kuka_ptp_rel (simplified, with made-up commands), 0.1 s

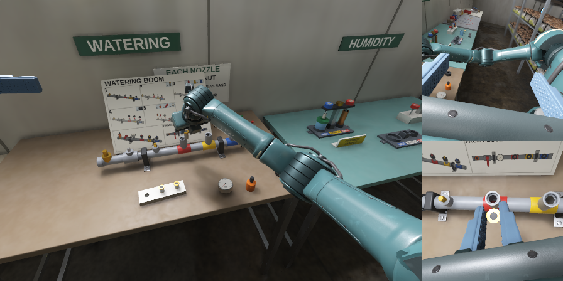R joints 61 13 -47 68 -148 73 25, 690 -100 161, 61 11 -79, 20 -98 1, 18. L joints 43 28 5 116 -59 88 -23, 362 141 449, -8 -99 -7, -100 8 0, 110. Torso joints 456. Base. Camera 113 -24 548, 77 -22 -60, -28 -96 0

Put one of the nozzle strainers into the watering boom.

R: PTP_REL {A1 0.75, A2 -0.93, A3 -0.03, A4 -2.38, A5 0.08, A6 -0.96, A7 -0.75}
R: GRIP(16.8)
L: PTP_REL {A1 -0.01, A2 0.00, A3 0.02, A4 -0.05, A5 0.01, A6 0.03, A7 -0.04}
